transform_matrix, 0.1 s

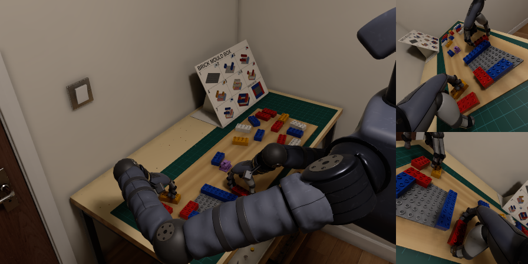R 439 -1 31, 0 0 -100, 100 -5 0, 62, tips 15 8 124, 24 85 125, 6 85 125, -10 40 66, -22 39 60. L 584 228 52, 0 0 -100, -12 99 0, 74, tips 15 -2 124, 23 -91 125, 7 -91 125, -10 -40 66, -21 -39 60. Camera -77 727 852, 58 -60 -55, -73 -68 -4
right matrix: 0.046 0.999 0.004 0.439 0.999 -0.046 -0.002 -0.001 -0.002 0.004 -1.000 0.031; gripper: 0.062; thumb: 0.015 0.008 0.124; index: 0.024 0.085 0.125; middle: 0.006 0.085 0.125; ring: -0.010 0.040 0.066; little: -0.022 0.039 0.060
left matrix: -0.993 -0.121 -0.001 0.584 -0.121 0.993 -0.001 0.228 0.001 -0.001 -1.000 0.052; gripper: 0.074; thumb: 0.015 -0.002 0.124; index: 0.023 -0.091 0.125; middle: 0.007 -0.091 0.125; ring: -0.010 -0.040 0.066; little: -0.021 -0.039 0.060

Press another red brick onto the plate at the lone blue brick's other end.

right matrix: 0.041 0.999 0.000 0.439 0.999 -0.041 -0.002 -0.001 -0.002 0.000 -1.000 0.032; gripper: 0.046; thumb: 0.015 0.012 0.124; index: 0.024 0.082 0.125; middle: 0.006 0.081 0.125; little: -0.022 0.039 0.059
left matrix: -0.993 -0.121 -0.001 0.584 -0.121 0.993 -0.001 0.228 0.001 -0.001 -1.000 0.051
